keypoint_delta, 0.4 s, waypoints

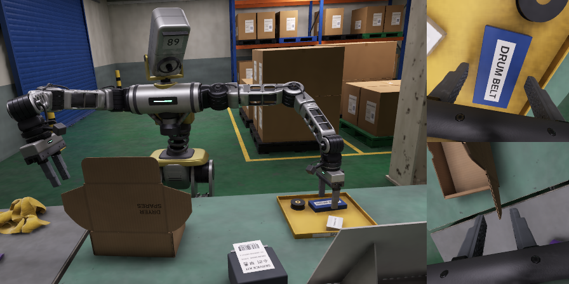R -441 332 780, 26 97 -1, -11 2 -99, 35. L 385 551 993, -1 100 0, -15 -1 99, 81. Base. Camera 587, -2 30 95, 100 5 0

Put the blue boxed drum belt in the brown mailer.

R500500500 L500516501501499499501499499 B500500500
